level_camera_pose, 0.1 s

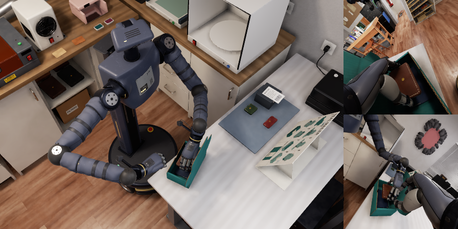R -77 1365 664, 31 91 28, 69 -42 59, 17, tips 15 24 125, 15 69 125, 6 43 75, -10 40 66, -22 39 59. L 58 1521 762, 1 100 0, 47 0 89, 96, tips 16 11 123, 21 -106 124, 4 -106 125, -13 -106 122, -28 -99 105. Base. Camera 2418, -1 82 57, 100 1 0
R481841416531591528569458559017t500500500i500500500m500500500r500500500l500500500 L514880440501600500547500589096t500500500i500500500m500500500r500500500l500500500 B500500500

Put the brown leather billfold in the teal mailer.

Rt500500499l501500500 L515886440501600500547500589087t499487502i500510503m501503500r500503501l499498498
